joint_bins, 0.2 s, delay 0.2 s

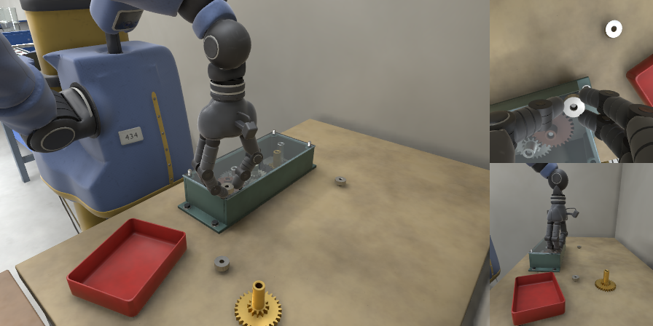R joints 148 27 -124 120 -62 43 -72, 596 -98 925, -1 -1 -100, -34 -94 1, 17, tips 0 -20 176, 15 19 178, -15 20 178. Torso joints 352. Base. Camera 1000 -501 1283, -58 65 -48, 74 67 0

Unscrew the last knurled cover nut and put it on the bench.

133 125 121 129 136 129 57 3 128 128 128 128 128 128 128 128 128 129 128 128 128
